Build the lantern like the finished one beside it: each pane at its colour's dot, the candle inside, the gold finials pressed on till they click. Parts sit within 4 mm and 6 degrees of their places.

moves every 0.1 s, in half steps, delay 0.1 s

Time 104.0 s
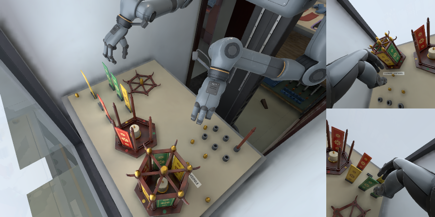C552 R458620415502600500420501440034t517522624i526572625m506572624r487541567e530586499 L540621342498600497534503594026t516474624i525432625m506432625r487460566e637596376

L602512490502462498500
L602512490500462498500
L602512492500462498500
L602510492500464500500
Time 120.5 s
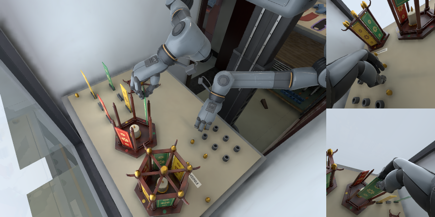C552 R490610351489599495403488479000t516540623i524553625m506553624r486542557e521574449 L550664359501600501547499588014t516468623i525438624m506438625r487460566e648593369

R514578502498506500500e522516497
R519560503
R519542503
R512524502
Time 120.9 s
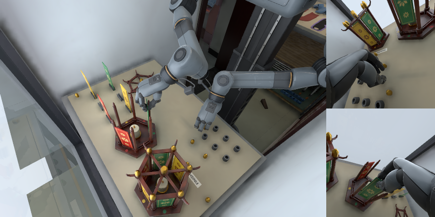C552 R493627352488599496402488484000t516540623i524553625m506553624r486542557e526577449 L550664359501600501547499588014t516468623i525438624m506438625r487460566e648592369

R502510502
R498504500
hold
hold
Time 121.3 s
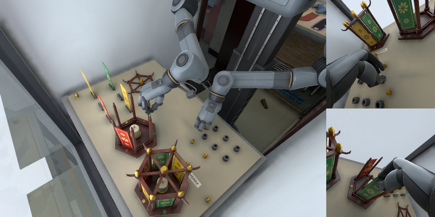C552 R494630352488599495402488484000t516540623i524553625m506553624r486542557e527578449 L550664359501600501547499588014t516468623i525438624m506438625r487460566e648593369

hold
R500500500500502500500
R498504500500504500500
R496506499500504500500
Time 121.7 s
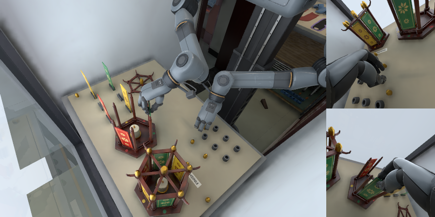C552 R494630352489599495402488484000t516540623i524553625m506553624r486542557e527578449 L550664359501600501547499588014t516468623i525438624m506438625r487460566e648593369

R498506498t505525489i499485494
R500508500
R500510502
R500508502
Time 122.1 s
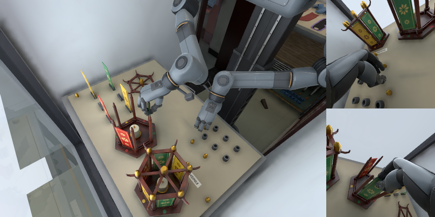C552 R494632352488599496402488486000t517539623i524553625m506553624r486542557e528578448 L550664359501600501547499588014t516468623i525438624m506438625r487460566e648593369

R500500500
hold
hold
hold
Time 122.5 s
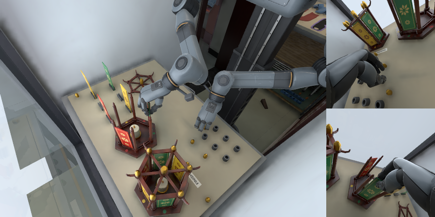C552 R494632352488599496402488486000t517539623i524553625m506553624r486542557e528578448 L550664359501600501547499588014t516468623i525438624m506438625r487460566e648593369

hold
hold
R500494502
R500490502498500500500
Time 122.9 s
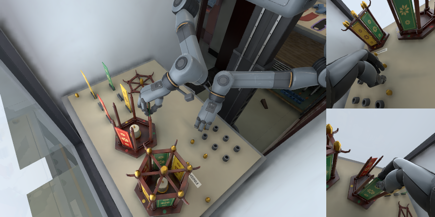C552 R494632352488599496402488486000t517539623i524553625m506553624r486542557e528578448 L550664359501600501547499588014t516468623i525438624m506438625r487460566e648593369

R500492502496500501500
R500498502496498501500
R500500502
hold
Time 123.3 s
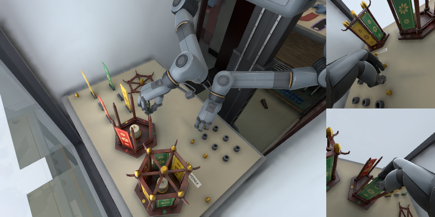C552 R494631352488599493402487485000t517539623i524553625m506553624r486542557e527579449 L550664359501600501547499588014t516468623i525438624m506438625r487460566e648593369

R500502500
Ri499485493m500491495
hold
hold
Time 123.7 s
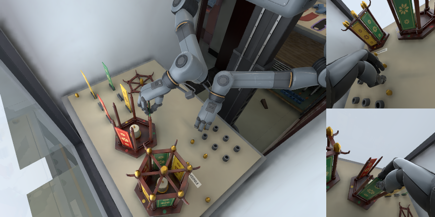C552 R494631352488599493402487485000t517539623i524553625m506553624r486542557e527579449 L550664359501600501547499588014t516468623i525438624m506438625r487460566e648593369

R500502500
R500504500
R500506500
R500508500
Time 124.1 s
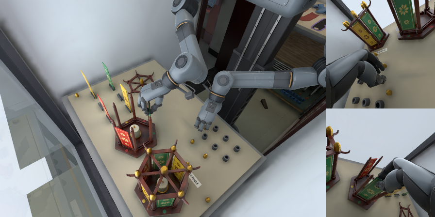C552 R494632352488599493402487485000t517539623i524553625m506553624r486542557e527579449 L550664359501600501547499588014t516468623i525438624m506438625r487460566e648593369

R500508500
R500500502
hold
hold
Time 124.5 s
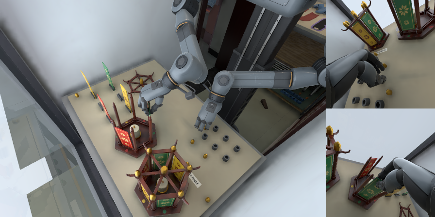C552 R494632352488599493402487485000t517539623i524553625m506553624r486542557e528579449 L550664359501600501547499588014t516468623i525438624m506438625r487460566e648592369

hold
R500500500
hold
R502498500502502500500
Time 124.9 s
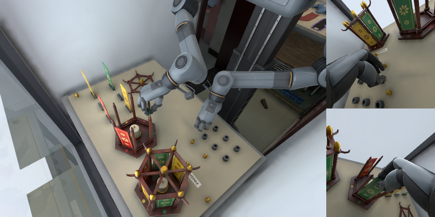C552 R494632352488599493402487485000t517539623i524553625m506553624r486542557e528579449 L550664359501600501547499588014t516468623i525438624m506438625r487460566e648593369

R502494498504502499500
R499492496504502499500
hold
hold
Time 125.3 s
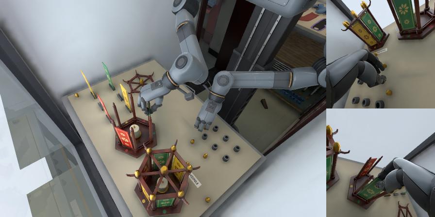C552 R494631352489599496402488487000t517539623i524553625m506553624r486542557e528578448 L550664359501600501547499588014t516468623i525438624m506438625r487460566e648593369

R500500502
R500502500
R500502500
hold
hold
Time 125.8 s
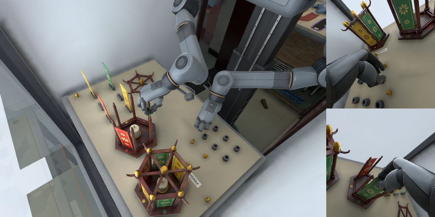C552 R494632352488599496402488487000t517539623i524553625m506553624r486542557e528578448 L550664359501600501547499588014t516468623i525438624m506438625r487460566e648593369

hold
R500502500
R500508500
R500510500
R500510502
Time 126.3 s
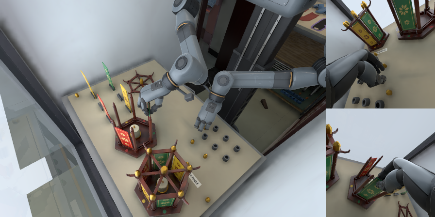C552 R494632352488599496402488487000t517539623i524553625m506553624r486542557e528578447 L550664359501600501547499588014t516468623i525438624m506438625r487460566e648593369

R500506502
R500502500
hold
hold
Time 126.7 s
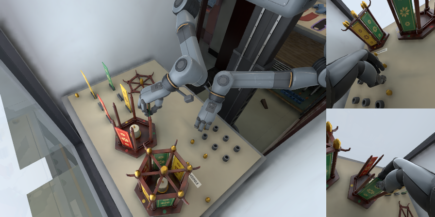C552 R494634352488599496402488487000t517539623i524553625m506553624r486542557e529579447 L550664359501600501547499588014t516468623i525438624m506438625r487460566e648593369

R500500500
R500504500
R500508498
R500510498
R500510500
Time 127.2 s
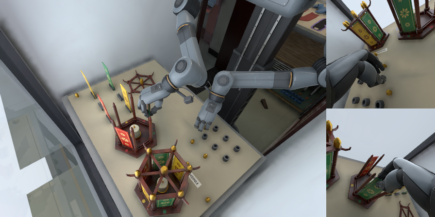C552 R494635352488599496402488487000t517539623i524553625m506553624r486542557e529579447 L550664359501600501547499588014t516468623i525438624m506438625r487460566e648593369

R500510502
R500510500
R502510500
R502510500
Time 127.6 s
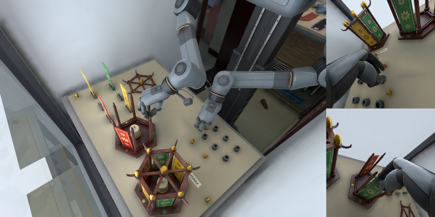C552 R493637352488599496402488487000t517539623i524553625m506553624r486542557e530579447 L550664359501600501547499588014t516468623i525438624m506438625r487460566e648593369

hold
R500500500
hold
Rt505525489i499484493m500492496
hold
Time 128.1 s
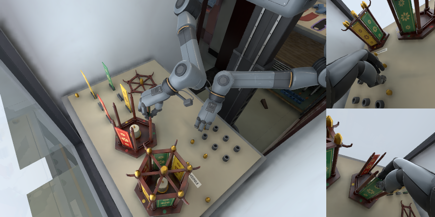C552 R494638352488599496402488487000t517539623i524553625m506553624r486542557e530579446 L550664359501600501547499588014t516468623i525438624m506438625r487460566e648593369

hold
hold
R500502500500510500500
R500502500500520500500
R500502500500516500500
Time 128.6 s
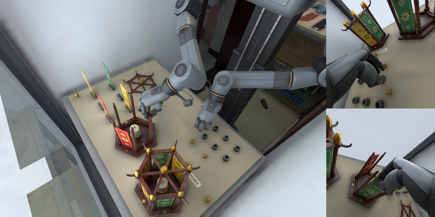C552 R494638352488599496401488490000t517540623i524553625m506554624r486542557e531579445 L550664359501600501547499588014t516468623i525438624m506438625r487460566e648593369

hold
hold
Rt504519492i499489495m500492496
Rt501506498i500496499m500497499
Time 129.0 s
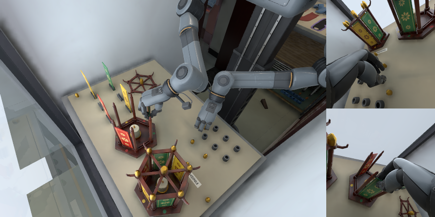C552 R494638352488599497401488497000t516540623i524552625m506554624r486542557e532578443 L550664359501600501547499588014t516468623i525438624m506438625r487460566e648593369

Rt500499500i500501500m500501500
Rt500499500i500501500m500501500
Rt500499500i500502500m500502500
Rt500498500i500502500m500502500
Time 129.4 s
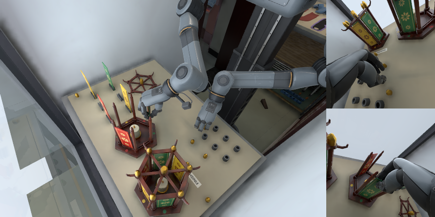C552 R494638352488599497401488496001t516537623i524554625m506556624r486542557e532578443 L550664359501600501547499588014t516468623i525438624m506438625r487460566e648593369

Rt500495500i501507500m500506500r500499501
Rt501493500i501508500m500506500r500499505
Rt501496500m500504500r500498506
Rr500499506
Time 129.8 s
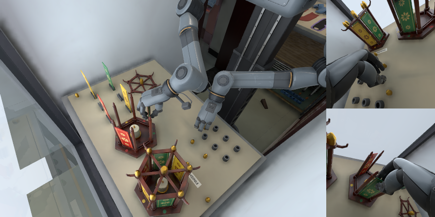C552 R493638352488599497401488496011t516533623i525560625m506561624r487542559e532578443 L550664359501600501547499588014t516468623i525438624m506438625r487460566e648593369

Rr500499505
hold
hold
hold
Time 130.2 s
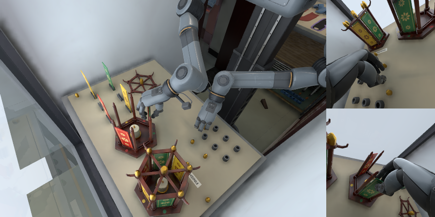C552 R493638352488599497401488496015t517531623i525563625m506562624r487540566e532578443 L550664359501600501547499588014t516468623i525438624m506438625r487460566e648593369

L500498500
L500490498502500500500
L497474492504500501500e508504515
L497452482506500501500e517506532
L503432469506500501500e523506543
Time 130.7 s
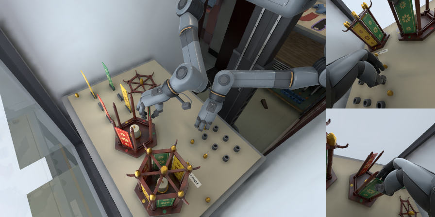C552 R493638352488599497401488496015t517531623i525563625m506562624r487540566e532578443 L549662358500600503547497588014t516468623i525438624m506438625r487460566e649593370

L516418451505500503500e530504548
L536412432e533504554
L554410420e533500555
L570416418496500499500e531498552
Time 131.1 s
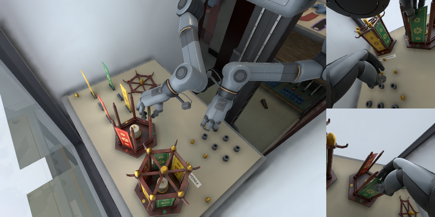C552 R493638352488599497401488496015t517531623i525563625m506562624r487540566e532578443 L553645348498600507547495588014t516468623i525438624m506438625r487460566e655594380

L574428428491500497500e528496546
L566446445491500497500e520496535
L545466464493500497500e512496522
L520486485
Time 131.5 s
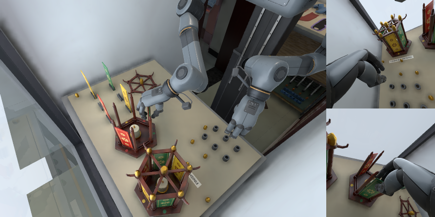C552 R494638352488599497401488496015t517531623i525563625m506562624r487540566e532578443 L568629332499600503547498588014t516468623i525438624m506438625r487460566e661593390

hold
hold
hold
R500484500 L500500500
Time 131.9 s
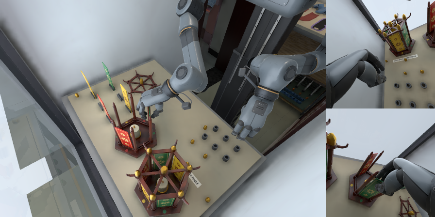C552 R493638352488599497401488496015t517531623i525563625m506562624r487540566e532578443 L571627330500600502547499588014t516468623i525438624m506438625r487460566e662593391

R500466500
R500448502
R500440502
R498448500
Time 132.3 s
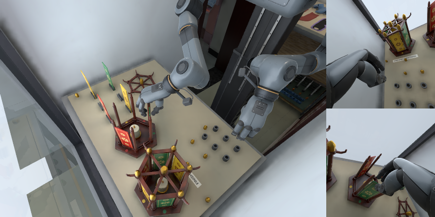C552 R494632352488599497401488496015t517531623i525563625m506562624r487540566e531578444 L571627330500600502547499588014t516468623i525438624m506438625r487460566e662593391

R498464500
R500480500
hold
hold
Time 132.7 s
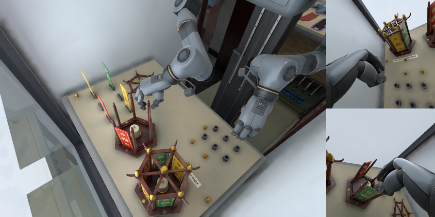C552 R493623352488599497401488496015t517531623i525563625m506562624r487540566e529577445 L571627330500600502547499588014t516468623i525438624m506438625r487460566e662593391

hold
hold
R498500502500498498500
R492498511501492492500
R483494523504486485500
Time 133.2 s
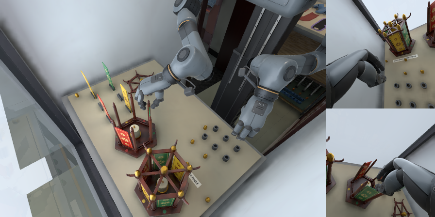C552 R493623352489599497401489495015t517531623i525563625m506562624r487540566e529577445 L571627330500600502547499588014t516468623i525438624m506438625r487460566e662593391

R473486535505478481500e488514540
R461474547503472479500e492522554
R449462561499466482500e490522566
R437448573494462491500e490518575
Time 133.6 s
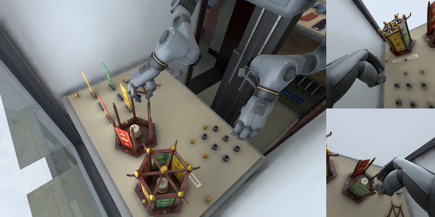C552 R487619360504600499403504477015t517531623i525563625m506562624r487540566e526580454 L571627330500600502547499588014t516468623i525438624m506438625r487460566e662593391

R430436582494462501500e492516578
R431430586495464509500e494512574
R436430583496466515500e497508567
R447436575497472517500e499506557
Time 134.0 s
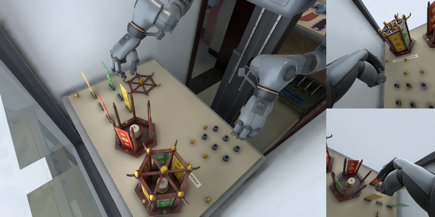C552 R472605378503600496413500451015t517531623i525563625m506562624r487540566e524584470 L571627330500600502547499588014t516468623i525438624m506438625r487460566e662593391

R463450559499480516500e501504542
R479468536500488512500e500500526
R492486513e500498510
R498498502e498500500
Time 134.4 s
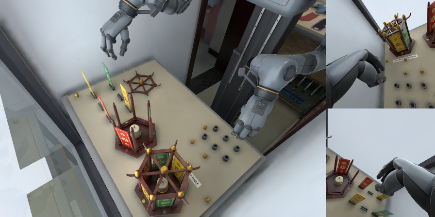C552 R464595389494600494421491439015t517531623i525563625m506562624r487540566e524585480 L571627331500600502547499588014t516468623i525438624m506438625r487460566e662593391

R500502500502500500500e500500498
hold
hold
R500506500 L500504502
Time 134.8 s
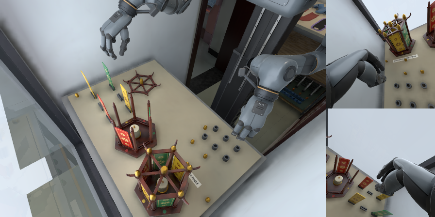C552 R464595389494600495421492439015t517531623i525563625m506562624r487540566e524584480 L571627330500600502547499588014t516468623i525438624m506438625r487460566e662592391

R500516500e500516500 L500516500e498518500
R500530500e498532500 L500530500e498534500
R500540500e500542500 L500540500e498542500
R500548498e502542502 L500548500e500542502
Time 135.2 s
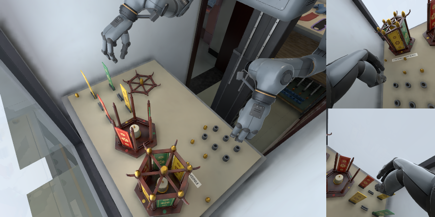C552 R464600389494600495421492439015t517531623i525563625m506562624r487540566e524588481 L571632330500600502547499588014t516468623i525438624m506438625r487460566e662596391

R500552500e504544501 L500552500e500542502
R500546502e502542502 L500544500e500542500
R500540500e500540500 L500538500e500540500
R500538500e500540500 L500538500e500540500
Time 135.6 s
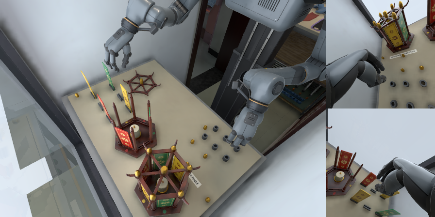C552 R464611389494600494421492439015t517531623i525563625m506562624r487540566e524597481 L571642330500600502547499588014t516468623i525438624m506438625r487460566e662605392

R500540500e500540500 L500540500e500540500
R500540500e500540500 L500540500e500540500
R500538500e500540500 L500540500e500540500
R500536500e500540500 L500538500e500540500
